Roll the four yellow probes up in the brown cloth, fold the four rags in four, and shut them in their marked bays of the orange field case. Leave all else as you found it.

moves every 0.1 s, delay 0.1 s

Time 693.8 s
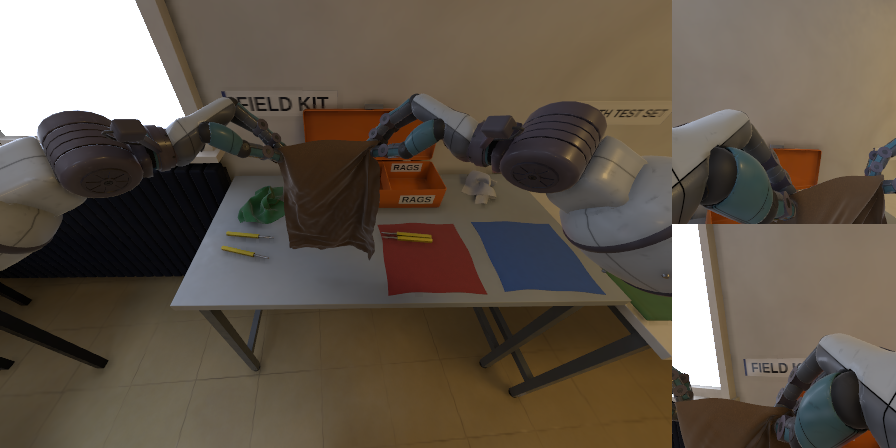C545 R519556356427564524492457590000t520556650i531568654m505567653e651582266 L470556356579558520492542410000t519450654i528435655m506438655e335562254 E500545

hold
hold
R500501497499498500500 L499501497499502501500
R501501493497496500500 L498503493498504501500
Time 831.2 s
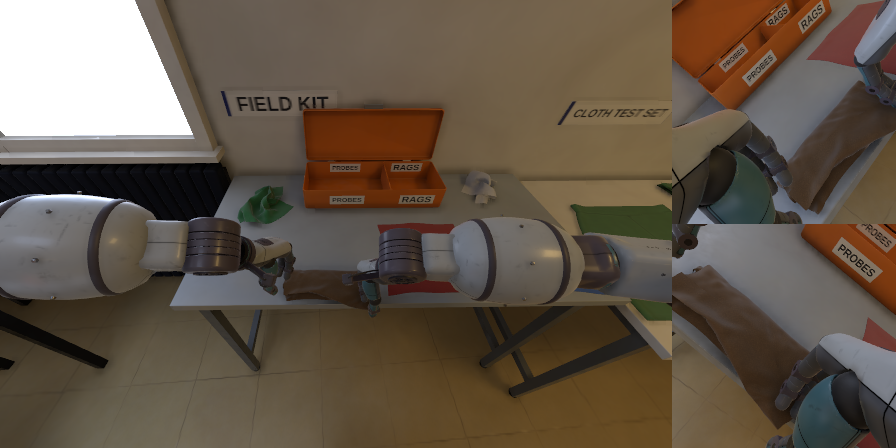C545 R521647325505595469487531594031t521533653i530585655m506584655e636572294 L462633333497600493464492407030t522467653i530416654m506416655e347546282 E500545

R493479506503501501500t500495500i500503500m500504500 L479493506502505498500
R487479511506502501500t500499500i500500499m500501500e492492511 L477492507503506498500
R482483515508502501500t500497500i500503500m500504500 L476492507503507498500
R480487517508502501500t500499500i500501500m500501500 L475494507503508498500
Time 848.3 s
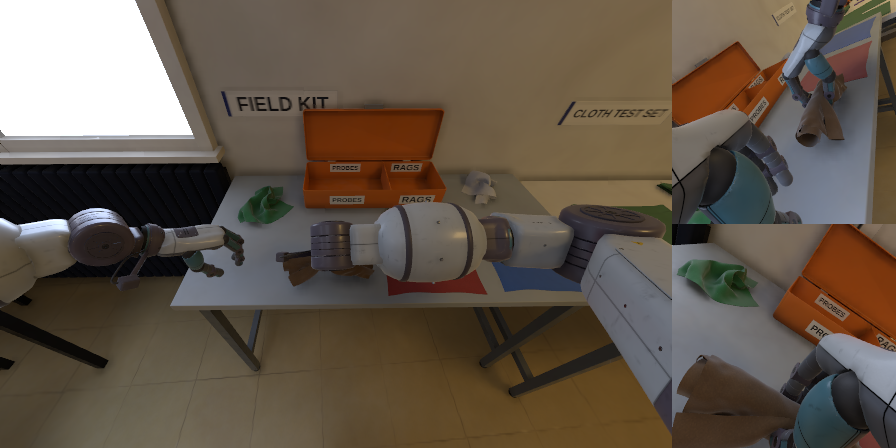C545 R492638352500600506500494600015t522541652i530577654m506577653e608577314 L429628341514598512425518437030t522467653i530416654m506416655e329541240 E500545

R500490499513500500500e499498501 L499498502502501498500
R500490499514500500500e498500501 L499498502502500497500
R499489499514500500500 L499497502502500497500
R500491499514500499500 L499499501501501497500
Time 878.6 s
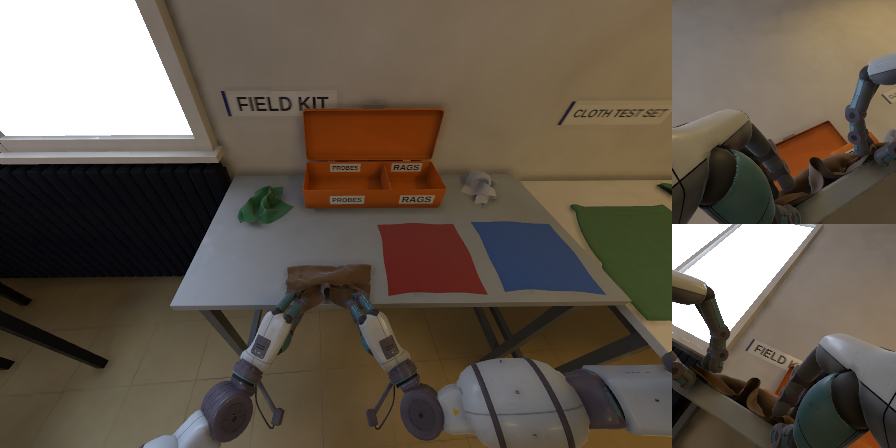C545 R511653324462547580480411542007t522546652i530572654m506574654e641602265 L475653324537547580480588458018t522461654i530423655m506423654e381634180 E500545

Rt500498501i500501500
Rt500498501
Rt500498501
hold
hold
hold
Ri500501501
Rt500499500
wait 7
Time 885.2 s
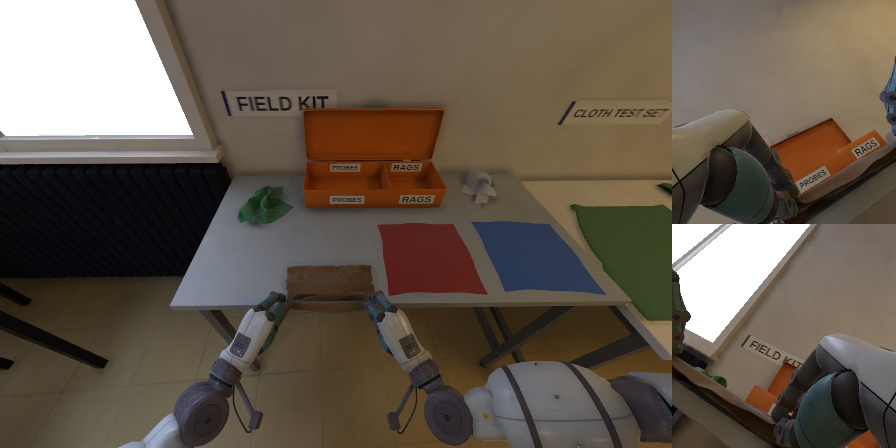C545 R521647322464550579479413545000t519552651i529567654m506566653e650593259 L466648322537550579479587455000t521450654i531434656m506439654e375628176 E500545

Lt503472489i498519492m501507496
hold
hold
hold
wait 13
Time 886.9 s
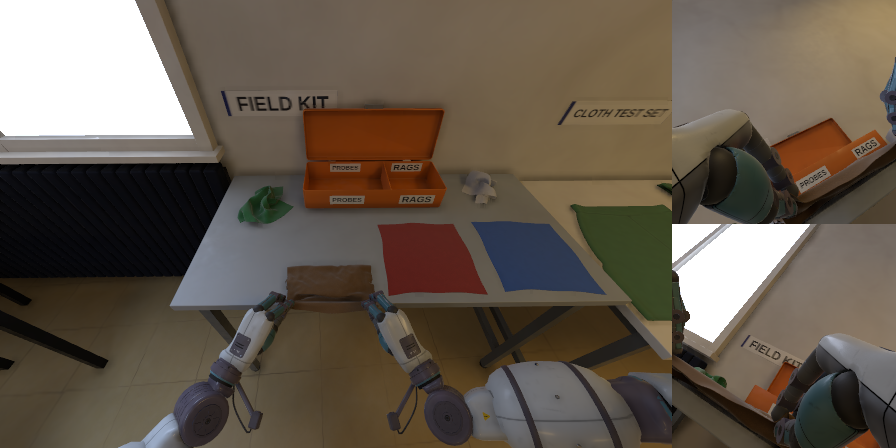C545 R521647322464550579479413545000t519552651i529567654m506566653e650593259 L466648322537550579479587455000t522449654i531434656m506439654e375628176 E500545

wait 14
R500500498 L500501499
R500501497e499499502 L500501497
R500501496 L500501495
R500501496 L500501495
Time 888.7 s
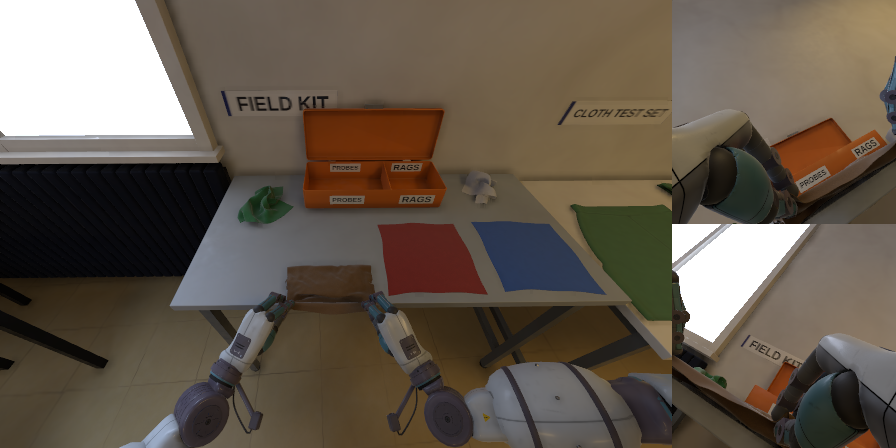C545 R521648321464550579479413545000t520552651i529567654m506566653e650593259 L466648322537550579479587455000t522449654i531434656m506439654e375628175 E500545

R500502494 L501502494t502475490i498518493m500506497
R500501494 L501502494t501482494i498513495m500504498
R499501493 L501501494t501485495i498511496m500502499
R499501494 L500501494500499500500
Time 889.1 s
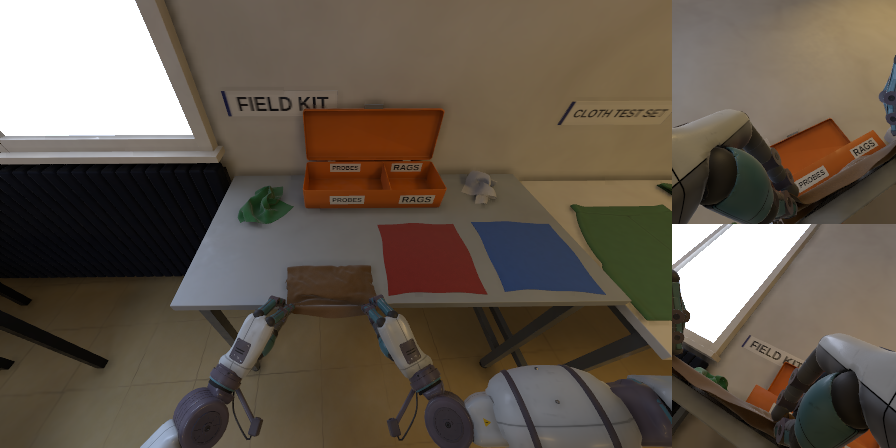C545 R521648320464550579479413545000t520552651i529567654m506566653e650593259 L466649319537550579479587455000t521449654i531434656m505440654e374627174 E500545

R499502494 L500501494
R500501495 L501501495
R500501495 L501501496
R500501497 L500501497
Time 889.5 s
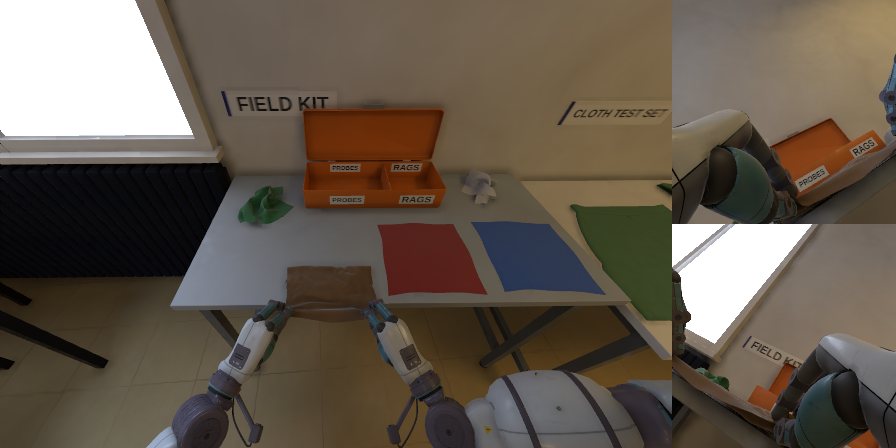C545 R520649317464550579479413545000t520552651i529567654m506566653e649594258 L466649317536550579479587455000t521449654i530434656m505440654e375626172 E500545

R499501498 L500501497
hold
hold
hold
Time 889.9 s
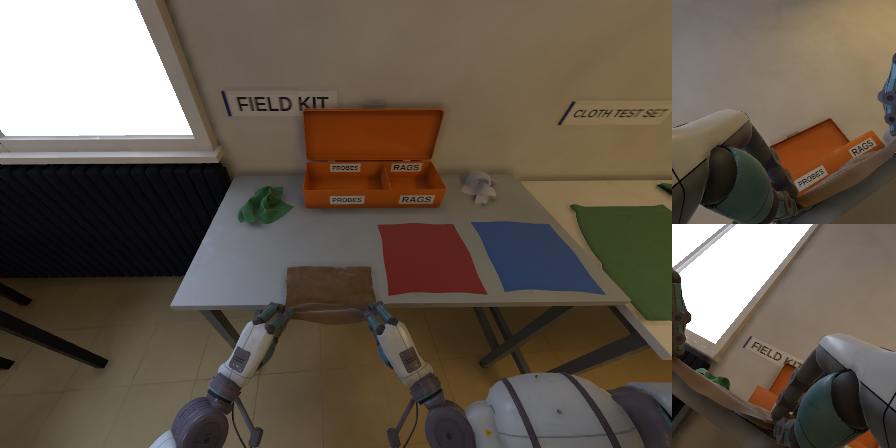C545 R520649316464550579479413545000t520552651i529567654m506566653e649595258 L466650316536550579479587455000t521449654i530434656m505440654e374626171 E500545

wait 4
Rt504517494
hold
hold
R500501500i500486494m500495498 L500501501
R500503500 L500503501
R500505501t504517493i499485494 L500505501
R500506501 L500506501
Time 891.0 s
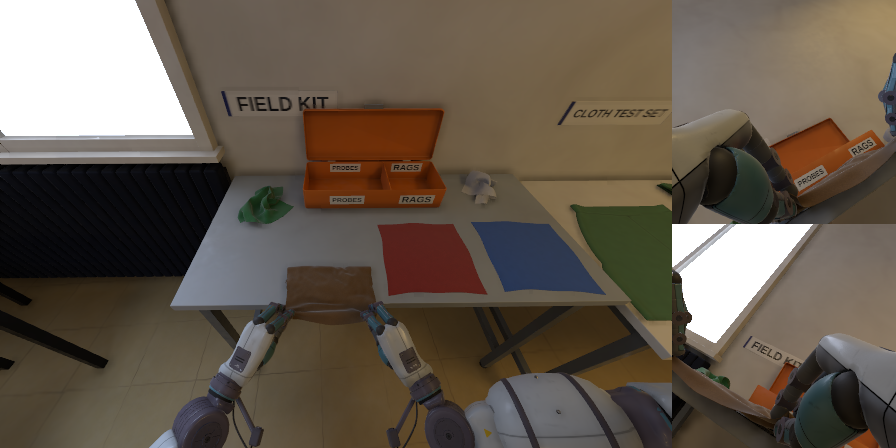C545 R520650316464550579479413545000t520553651i531567654m506566653e649595258 L466651316536550579479587455000t521449654i530434656m505440654e374626172 E500545

R500508501 L500508502500501499500
R500509501499499501500m501495498 L501509502
R499509502e497502504 L501509502
R499507502e497502505 L501507502
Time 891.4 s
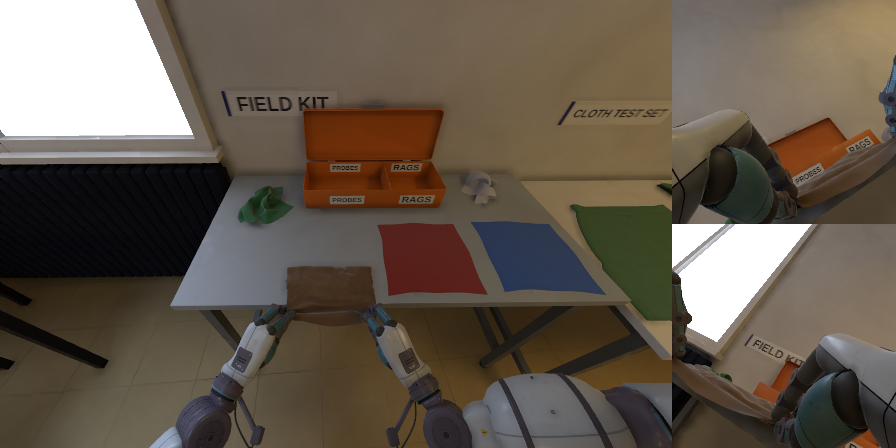C545 R520653317463550578479414546000t520553651i530567654m506566653e648596259 L467654317537549579479587455000t521449654i530434656m505440654e372626175 E500545

R499506501 L500506501
R500504500 L500504501
hold
hold
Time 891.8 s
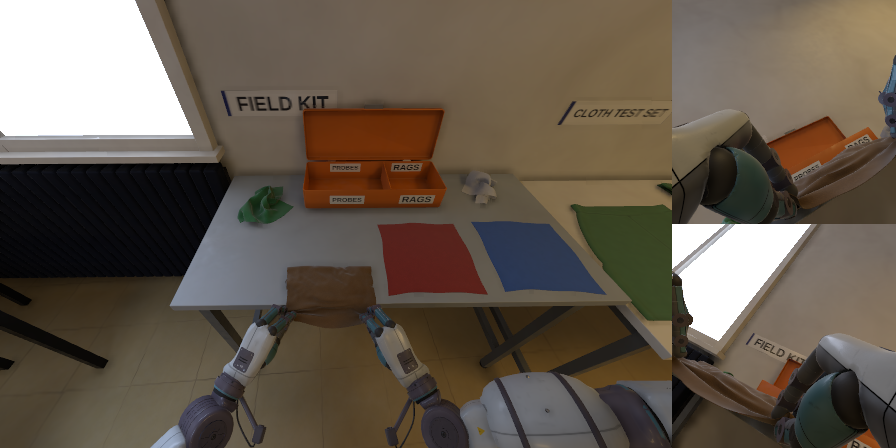C545 R520655317463550578479414546000t520553651i530567654m506566653e648597259 L467656317537549579479587455000t521449654i530434656m505440654e372626176 E500545

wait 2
R500502499 L500502498
R500503498t504512496i500489496m500497499 L500503497t501488496i500509497m501501499
R500504497501500499500t503500500i500499499m500503501 L500504496499500501500t501496498i500504498m500497500
R501503497t502494502i500502500m500504501 L499503496t500497499i500503499
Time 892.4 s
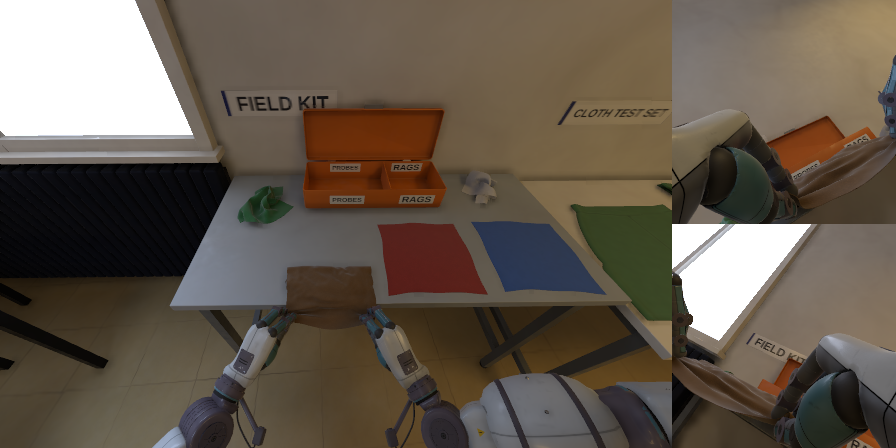C545 R520656317463550578479414546000t520553651i530567654m506566653e647597259 L467656317537550578479587455000t521450654i530434656m506439654e372626176 E500545

R501503496t502489502i500507500m500508501 L499503496t500501499i499499499m500494501
R501502495t501492502i500504501m500503501 L499502496t501499499i499501499m500497501
R501501495t500493500i500505500m500504500 L498501495t501503498i499497498m500494500
R501500496t500498500i500501500m500501500 L498501495t501501499i500499499m500499500
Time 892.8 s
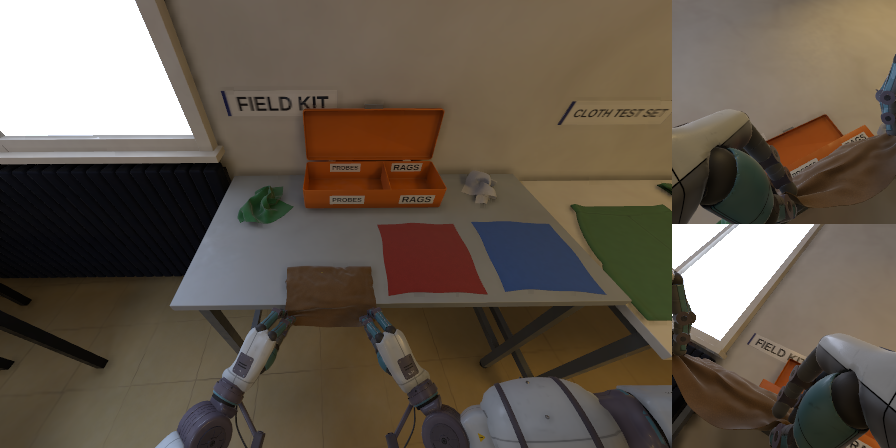C545 R520657315463550578478413545010t521543653i530573655m506573655e647598258 L466657315537551578479586454000t521451653i530433655m506433655e371625174 E500545

R502500496t500496500i500504500m500504500 L498501495t501504499i500496499m500497500
R502501495t500499500i500502500m500502500 L498501496t501504500i500496500m500497500
R502501495t500496500i500504500m500505500 L498501495t500506501i500494501m500494500
R501501495t500499500i500501500m500501500 L498501495t500503501i500497501m500496500
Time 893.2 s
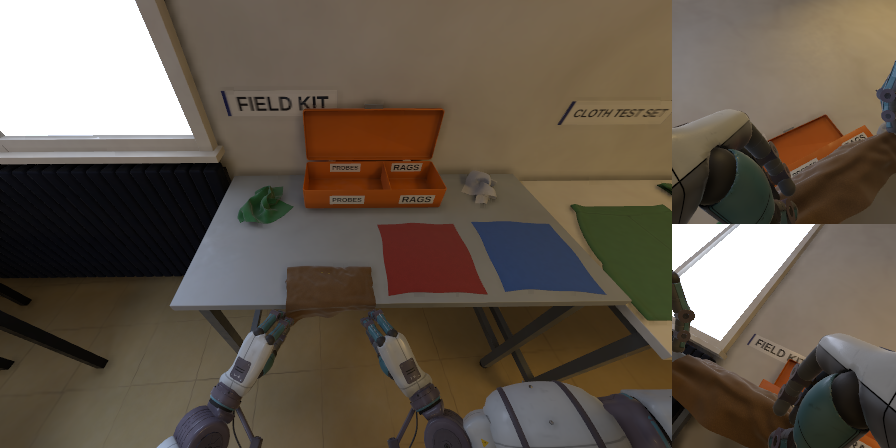C545 R521657313463550578478413545015t521540653i530576655m506576654e648598257 L466658313537550578479586454006t522455652i530429654m506429654e370623174 E500545

R501500495t500496500i500504500m500504500 L498501495t500505501i500495501m500495500
R501500495t500499500i500502500m500501500 L497500496t500502500i500499500m500498500
R501500496t500495500i500505500m500504500 L497500496t500505500i500496500m500496500
R501500496t500498500i500501500m500501500 L498500496t500501500i500499500m500499500
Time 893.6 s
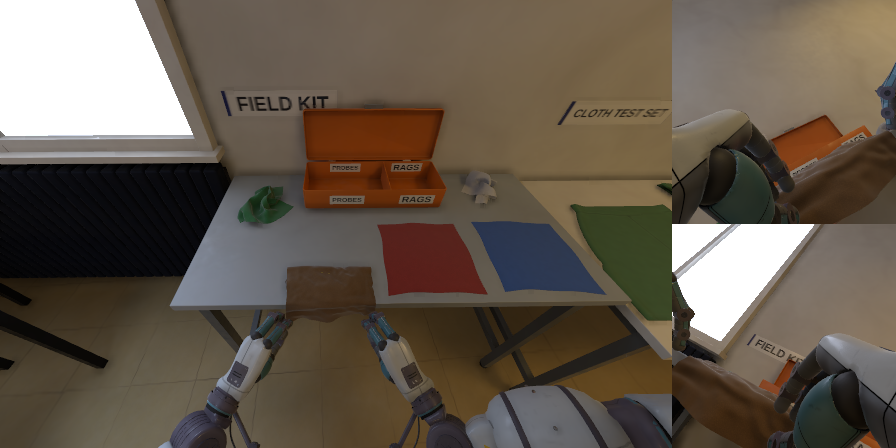C545 R521657311463550578478413545022t521537653i530579655m506579654e648598256 L464658311537551578479586454015t521460653i530425655m506424655e369622173 E500545

R502500495t500496500i500504500m500504500 L498500495t500504500i500496500m500496500
R502500495t500494500i500506500m500507500 L498500495t500506500i500494500m500494500
Rt500493500i500507500m500507500 Lt500509500i500491500m500491500
Lt500508500i500492500m500492500
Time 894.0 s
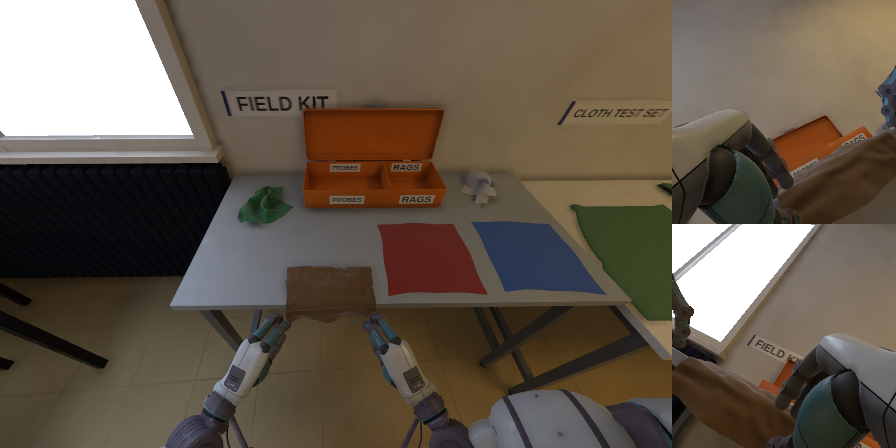C545 R522657309463550578478413545034t521531653i530585655m506586654e649598255 L464658309537551578479586454026t521465653i530419655m506418654e367620172 E500545

hold
Lt500503500
Li500499500
hold
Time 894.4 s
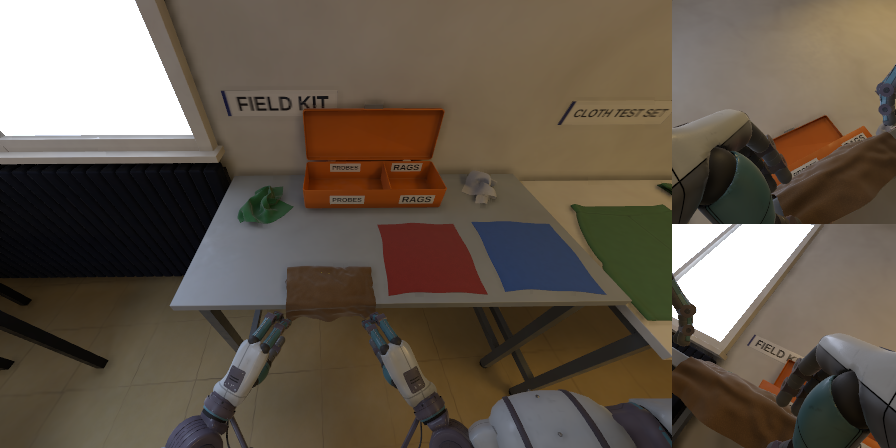C545 R522657309463550578478413545040t521528653i530589655m506588654e649598255 L464658309537551578479586454039t521472653i530412655m505412655e367620172 E500545

R500498500t501499500i500501500m500501500 L499500500
R499495501499500500500e501496503 L497498500500501500500
R498490502498500499500t500498500i500502500m500502500e502493503 L494495500499502500500
R497485504497500498500t500497500i500503500m500503500e504490502 L490492501499504501500
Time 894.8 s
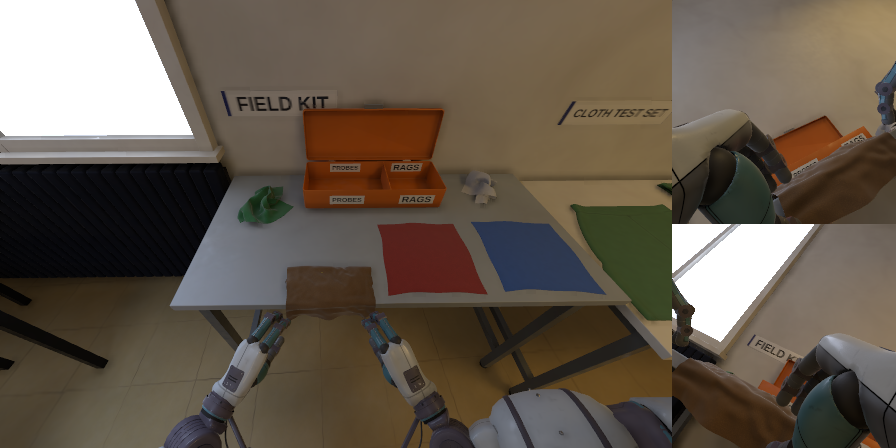C545 R521655310463551578478414546042t521527653i530590655m506590654e649596256 L462657309538551577478586454040t521472653i530412655m505412655e365618173 E500545

R497480505495501498500i500502500e506488501 L487490501499505501500
R496474507494501498500t500495500i500504500m500505500e507486502 L485487502498506501500
R494471509493501497500t500498500i500502500m500502500e506485504 L483486502498507501500
R492471512491502496500t500495500i500504500m500504500e504487508 L482485502498508502500
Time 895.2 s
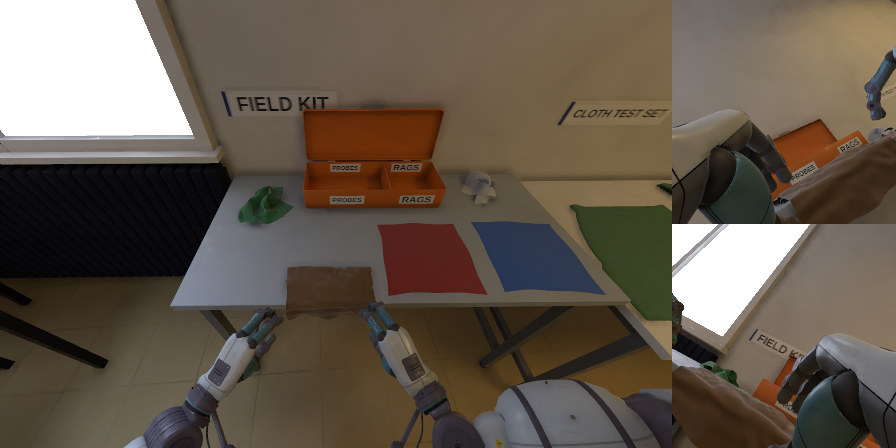C545 R520648312466557574476418552050t521523653i530593655m506594655e651593256 L458653310542553574474585454040t521472653i530412655m505412655e357611178 E500545

R490474515489503496500t500498500i500502500m500501500e499490514 L482486503498508502500
R487478518487504496500t500495500i500504500m500504500e494494521 L482486503498507501500
R486481520486505496500t500498500i500502500m500501500e488497527 L482485504498507501500
R486485521485506496500t500496500i500504500m500504500e484498532 L481487506497508502500
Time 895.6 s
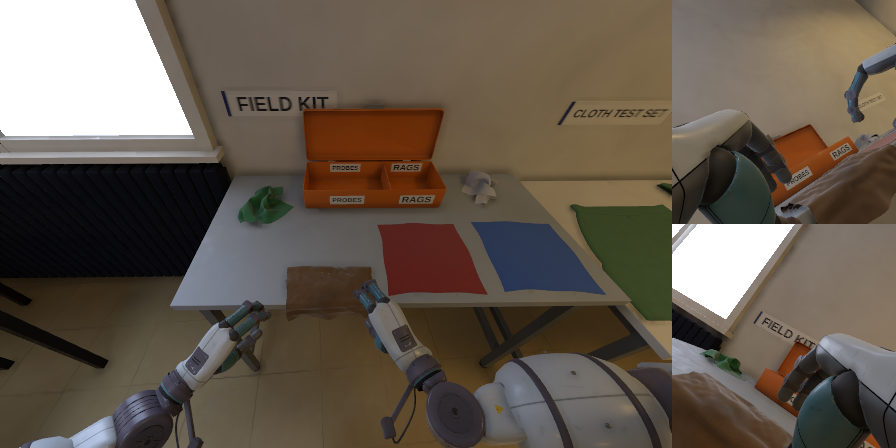C545 R516638318473571565474429566058t521519653i530597655m506597655e651589262 L450647310549556567467583455040t521472653i530412655m505412655e343595189 E500545

R486487521485506495500t500499500i500502500m500502500 L481488509497508503500t500499500i500501500m500501500
R486487521485506495500t500496500i500504500m500505500 L482489512497508503500
R486488521485507495500t500498500i500501500m500502500 L483491513497508504500t500498500
R486488521485507495500t500495500i500504500m500504500 L483492515497508504500t500499500i500501500
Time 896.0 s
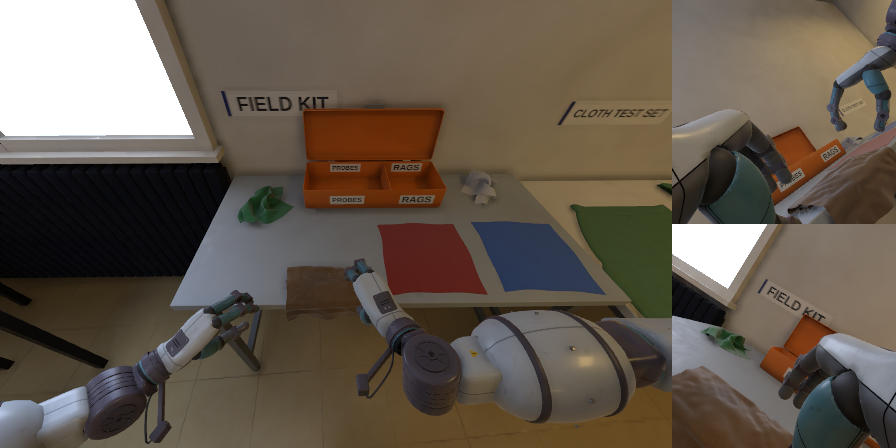C545 R511634326483585550477447581064t521516653i530601655m506601655e644587275 L443642314554560559459580456038t521472653i530413655m506413654e332576202 E500545

R486488522485506495500t501498500i500502500m500501500e472489541 L484494516496508504500
R485489522485506495500t501496500i499504500m500503500e471487540 L484494517496508505500t500495499i500503499m500502499
R484491522485507496500t500498500i499502500e469490538 L484493517496508505500t500498500i500502500m500502500
R482496522485508496500t500497500i500503500m500503500e467495535 L483493517496508505500t500495500i500503500
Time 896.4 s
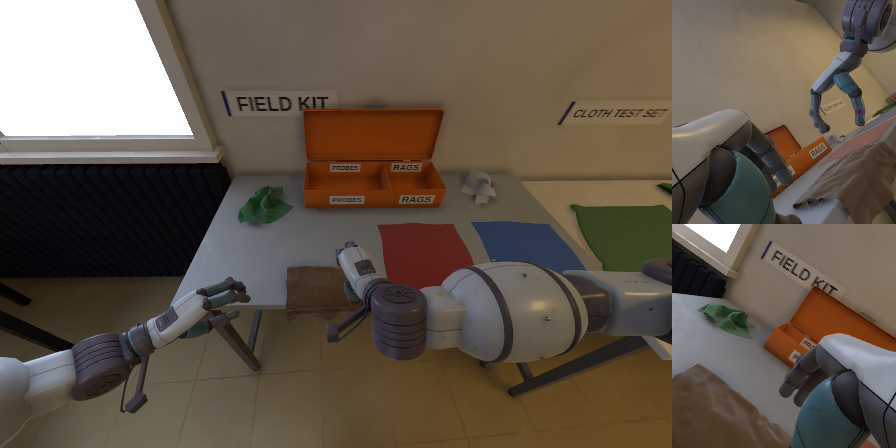C545 R505630334492594532482467593071t521512653i530604655m506604655e633584291 L437640320556567549449575457034t521469653i530415654m506414654e328562215 E500545

R480500522485508497500e465498532 L484493517496507504500t500501500i500499500m500500501
R479503522486508498500t500498500i500502500m500503500e464500528 L484493518496507504500t500499500i500501500m500501500
R479506520487508498500t500498500i500502500e466502524 L485494516496507504500t500494499i500504499m500503499
R481506518489507499500t500498500e470503519 L486494515497507504500t500500501i500501500m500502500
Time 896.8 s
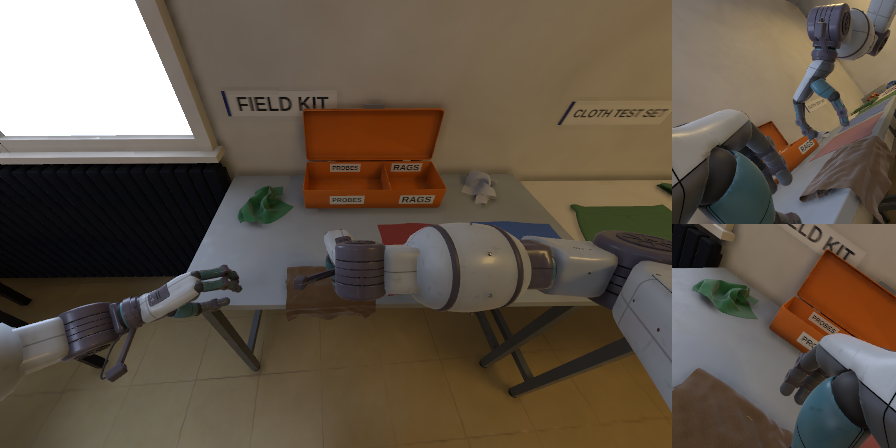C545 R498631341498599512492488599076t521510653i530606655m506607655e619583304 L430637326556572540440569459031t521467653i530416654m506415655e327556220 E500545

R485504515492506499500 L488495512497505504500t500502500
R490504511494505499500 L492497508498504503500
R493501507497503500500 L496497505
L498499502499501500500
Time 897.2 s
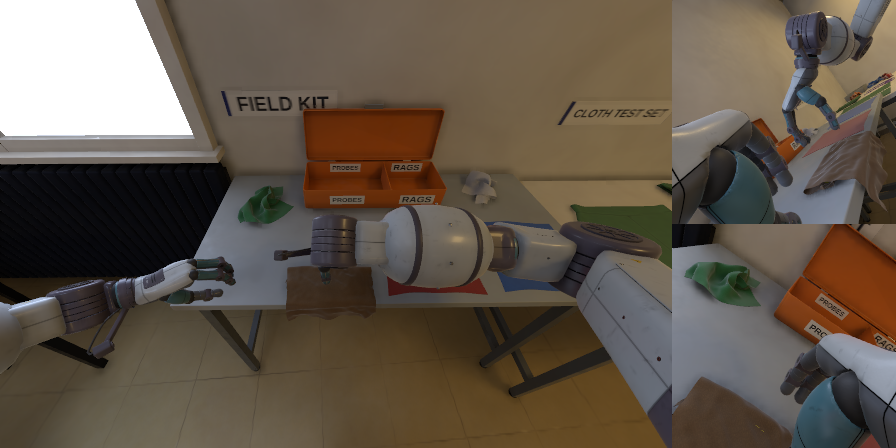C545 R492632347500600501500499600079t521508653i530608655m506608655e609584311 L426636330555576533434565462030t521467653i530417654m506417655e327555222 E500545

R499501500500500500500
hold
hold
R500503500t500499500i500501500m500501500
R500507500
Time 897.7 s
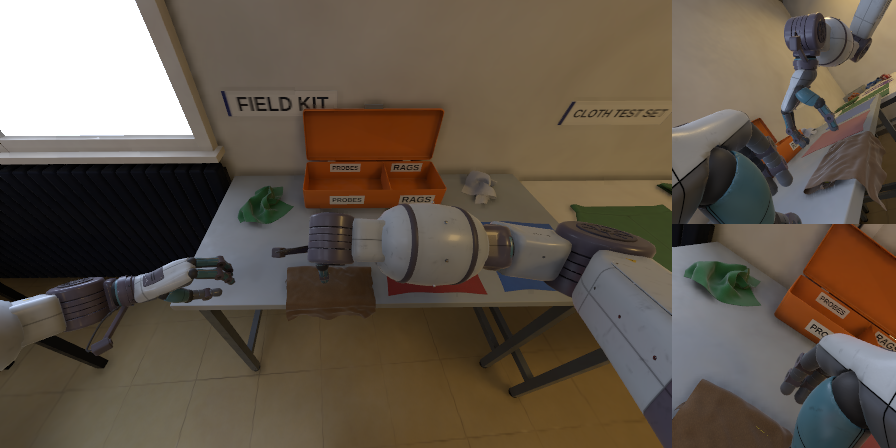C545 R491633347500600500500500600079t521508653i530608655m506608655e608585311 L426636331556577532434564461031t521468653i530417654m506417655e327555223 E500545

R500512500500501500500t500499500i500501500m500501500
R500515500t500498500i500502500m500502500
R499519500500501500500e498508497
R499522500500502500500e498508497
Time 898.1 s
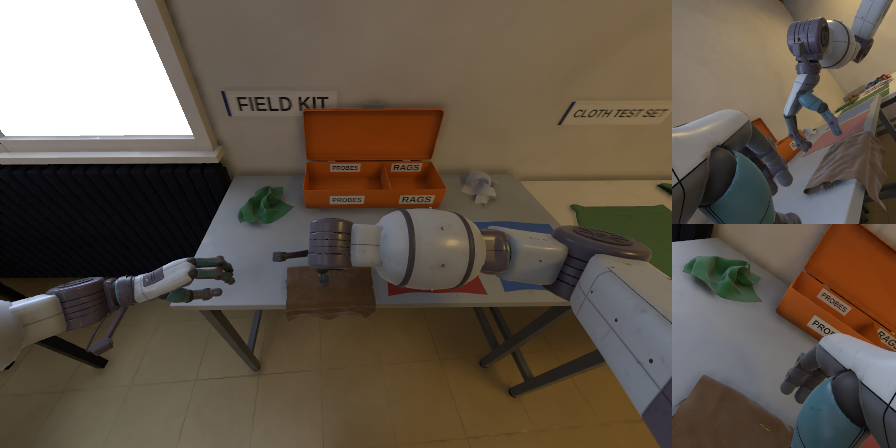C545 R491637347500600500501500600081t521507653i530609655m506609655e607587310 L426636331556577532434564461031t521468653i530417654m506417655e327555223 E500545

R500521501
R500518500500501500500
R500513500
R500509500
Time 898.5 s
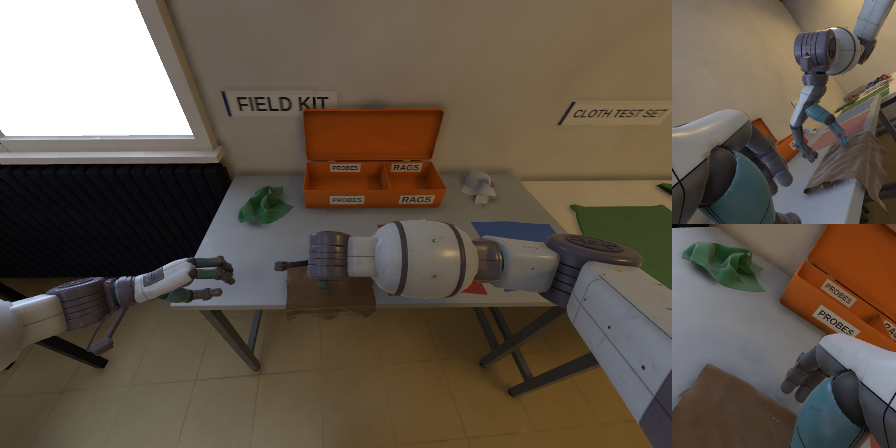C545 R491645347500600500503500600083t521506653i530610655m506610654e607590309 L426636331556577532434564461031t521468653i530417654m506417655e327556223 E500545

hold
R500501500500501500500
hold
hold
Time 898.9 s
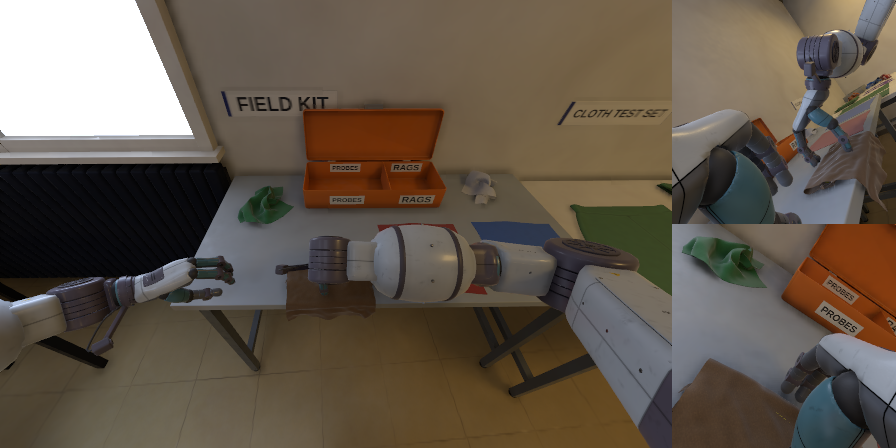C545 R491647347500600500504500600083t521506653i530610655m506610654e606592308 L426636331556577532434564461031t521468653i530417654m506417655e327556223 E500545

hold
R500501500
R500502500
R500503500
R499503500
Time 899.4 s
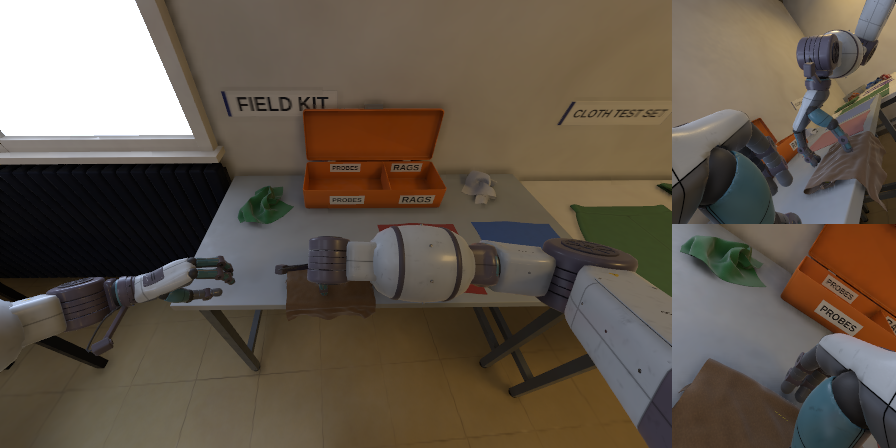C545 R491648347500600500504500600083t521506653i530610655m506610654e606592308 L426636331556577532434564461031t521468653i530417654m506417655e327556223 E500545

hold
R500502500
R500502500
R500503500
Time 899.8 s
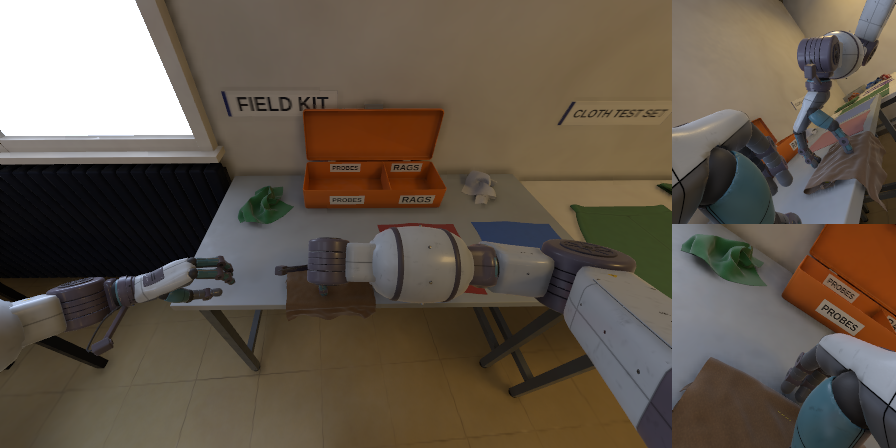C545 R491649347500600500504500600083t521506653i530610655m506610654e606593308 L426636331556577532434564461031t521468653i530417654m506417655e327556223 E500545

R500503500
hold
R500502500
R500502500
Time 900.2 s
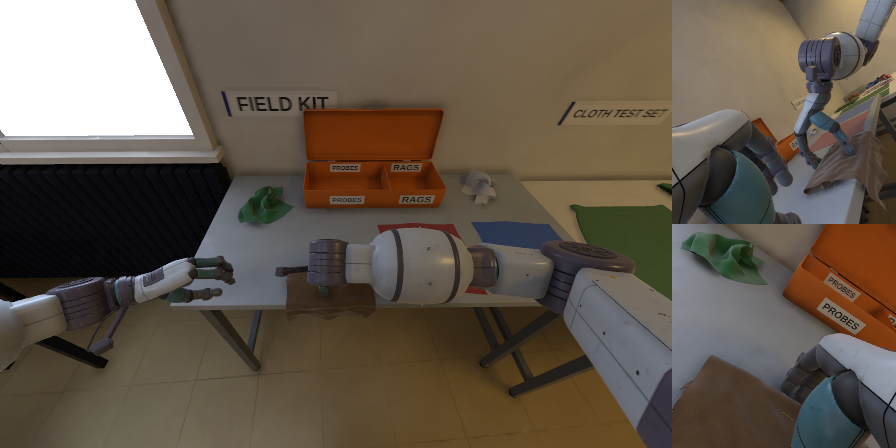C545 R491650347500600500504500600083t521506653i530610655m506610654e606593308 L426636331556577532434564461031t521468653i530417654m506417655e327556223 E500545

R500503500
R500503500
hold
R500500500
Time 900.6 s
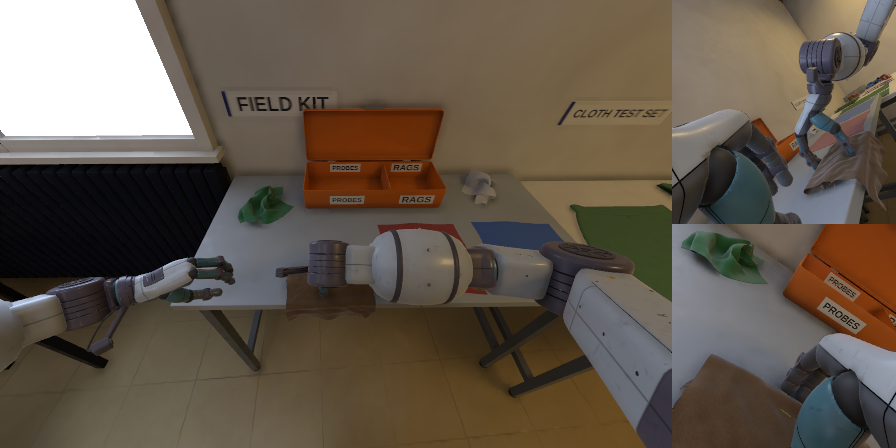C545 R491651348500600500504500600083t521506653i530610655m506610654e606594308 L426636331556577532434564461031t521468653i530417654m506417655e327556223 E500545

Rm500501500
hold
hold
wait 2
Rt500501500i500499500m500499500
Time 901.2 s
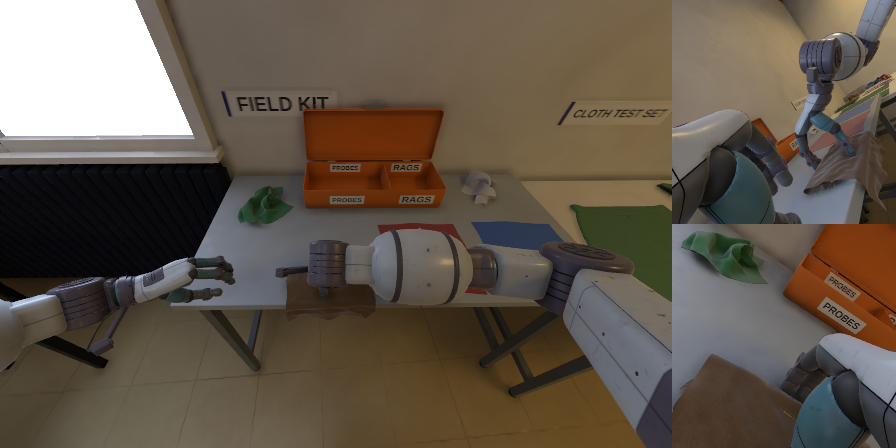C545 R491650347500600500504500600083t521506653i530610655m506610654e606594308 L426636331556577532434564461031t521468653i530417654m506417655e327556223 E500545

Rt500502500
Rt500506500i500497500m500498500
R500500499t501510500i500495500m500496500
Rt500510500i500494500m500496500
R500500500500499500500t500508500i500494500m500495500
Rt500507500i500494500m500495500
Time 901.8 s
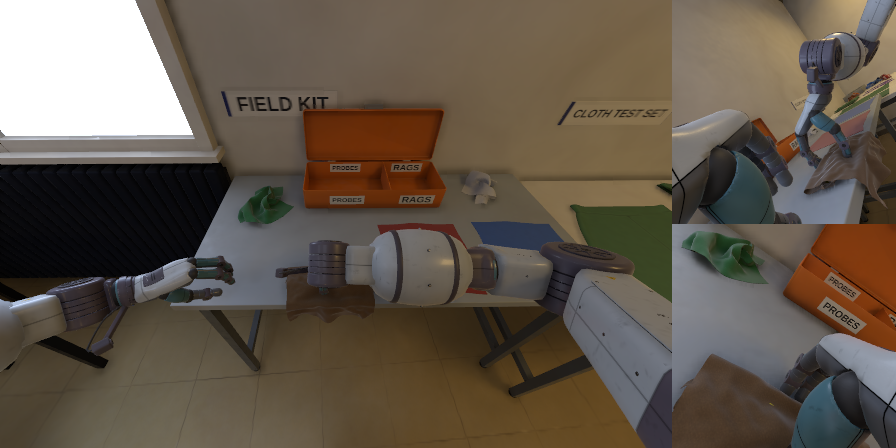C545 R491650347500600500504500600069t522516653i530604655m506606654e606594308 L426636331556577532434564461031t521468653i530417654m506417655e327556223 E500545

Rt500506500i500494500m500495500
Ri500494500m500495500
Rt500506499i500494499m500495499
Rt500506499i500494499m500495499
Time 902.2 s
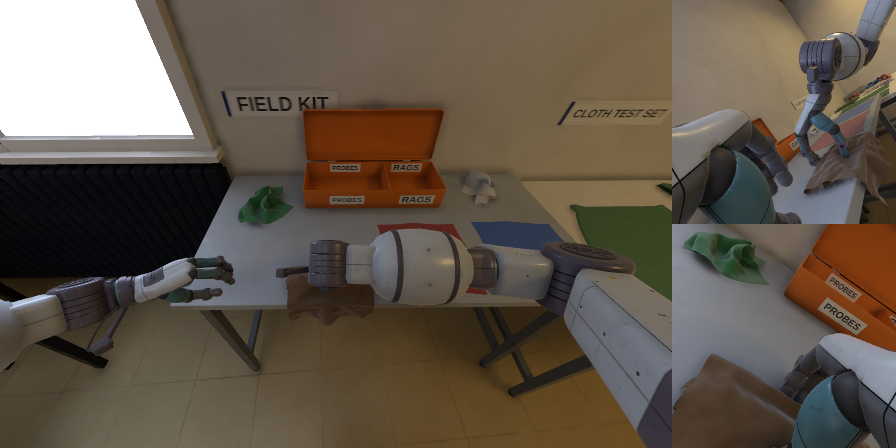C545 R491650347500600500503500600057t522521653i530598655m506600654e606593308 L426636331556577532434564461031t521468653i530417654m506417655e327556223 E500545

Rm500496500
Rt500505500i500496500m500496501
Rt500506499i500495500m500496500
Ri500495500m500496500
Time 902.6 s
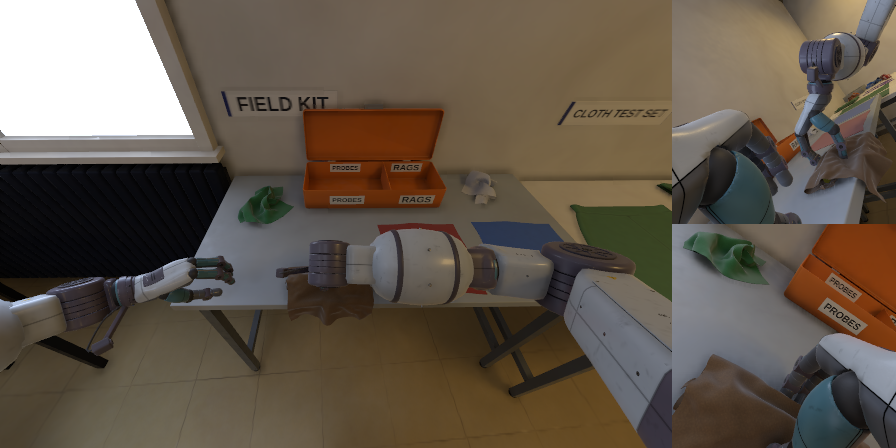C545 R491650347500600500503500600045t522527653i530592654m506594654e606593308 L426636331556577532434564461031t521468653i530417654m506417655e327556223 E500545

Rt500506500i500495500m500496500
Rt500505500i500496500m500496500
Rt500505500i500496500m500496500
R500500500t500506499i500495499m500495499
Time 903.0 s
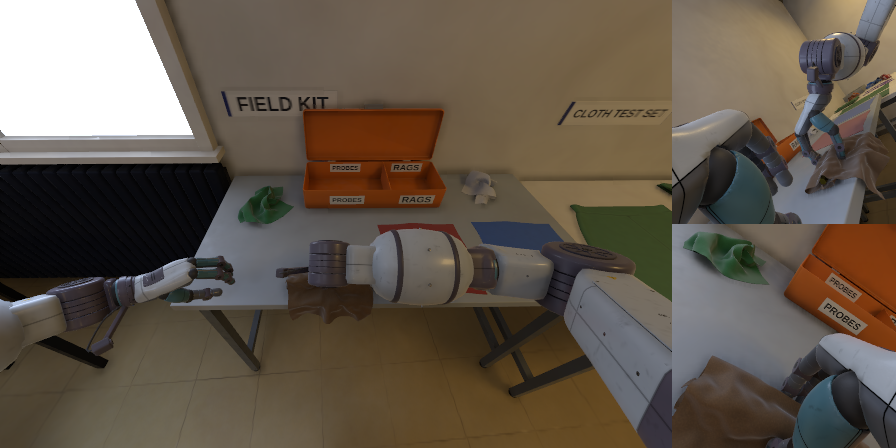C545 R491650347500600500503500600037t522531653i530588654m506590654e606593308 L426636331556577532434564461031t521468653i530417654m506417655e327556223 E500545

hold
Rt501506499i500496499m500496499
R500500500m500497500
Ri500496500
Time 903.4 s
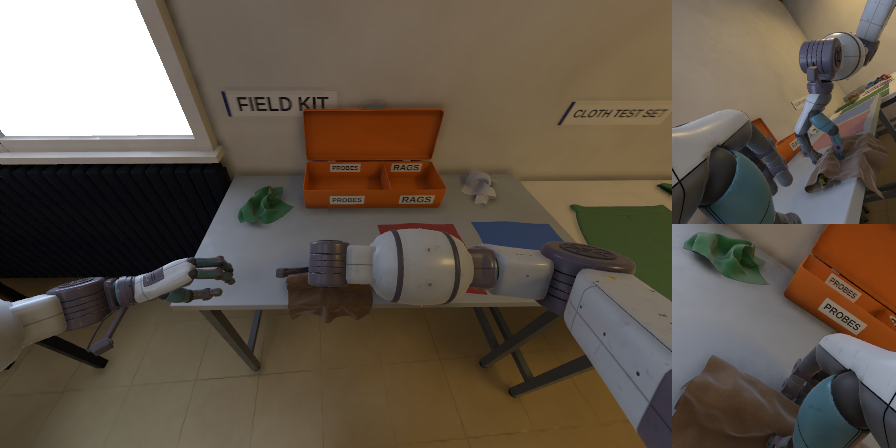C545 R491650347500600500503500600031t522534652i530585654m506587654e606593308 L426636331556577532434564461031t521468653i530417654m506417655e327556223 E500545

Rm500498500
Rm500498500
R500500500t500505500i500496500m500498500
R500499500500500501500m500497500
